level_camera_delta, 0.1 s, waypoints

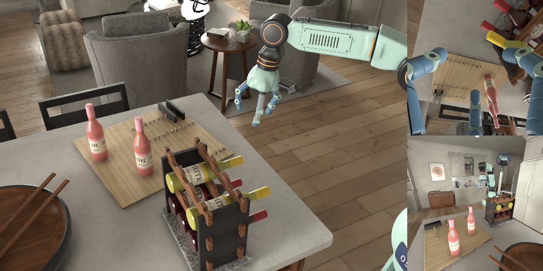R 141 613 924, -16 99 -2, -89 -15 -43, 82, tips 0 -49 146, 42 25 147, -42 25 146. Base. Camera 954, -1 60 80, 100 2 0

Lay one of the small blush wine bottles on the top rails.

R500500500500500500501t500499500i500500500m499500500 B501422499
